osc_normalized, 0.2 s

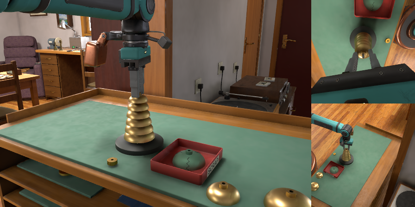R 735 34 170, 0 0 -100, -97 -23 0, 32. Camera 137 -337 341, 85 45 -28, 47 -89 -1

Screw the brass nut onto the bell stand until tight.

[-0.007, 0.001, 0.154, 0.000, 0.000, 0.000, 0.31]
